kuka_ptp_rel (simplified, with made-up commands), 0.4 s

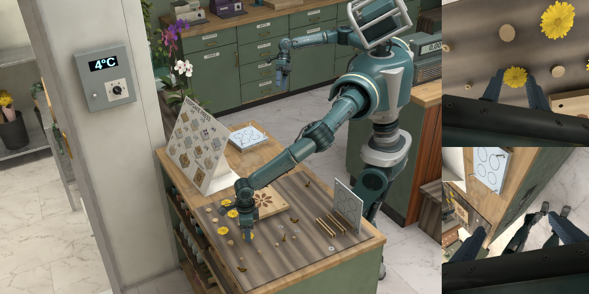R joints 93 34 -96 74 -54 74 -160, 526 -93 1069, -16 55 -82, 19 -80 -57, 110. L joints 45 95 -85 60 -64 58 -9, 227 722 891, 0 -1 -100, 55 -84 1, 39. Torso joints 474. Base. Camera -448 1700 2034, 52 -67 -54, -82 -57 -9

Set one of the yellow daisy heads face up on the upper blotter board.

L: PTP_REL {A1 2.61, A2 6.10, A3 9.38, A4 14.97, A5 -6.25, A6 8.59, A7 11.68}
L: GRIP(36.4)
